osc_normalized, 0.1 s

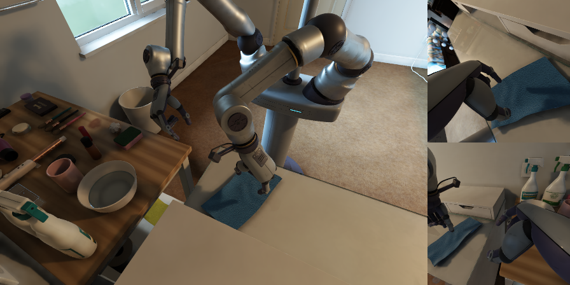R 566 -189 895, -4 61 -79, 100 9 1, 37, tips 16 12 137, 27 95 139, 6 37 99, -11 31 88. L 579 72 813, -18 -26 -95, -5 -96 27, 39, tips 16 -11 137, 27 -96 138, 6 -37 99, -11 -31 88. Camera 924 191 1358, -56 -40 -73, -54 84 -5

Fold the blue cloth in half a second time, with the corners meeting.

[0.000, 0.000, 0.000, 0.000, 0.000, 0.000, 0.57, 0.000, 0.000, 0.000, -0.002, -0.011, 0.001, 0.000, 0.000, 0.000, 0.000, 0.000, 0.000, -0.004, 0.017, 0.013, -0.129, 0.026, -0.082, 0.57, 0.000, -0.015, 0.000, -0.002, 0.013, 0.000, 0.000, 0.000, 0.000, 0.000, 0.000, 0.000]
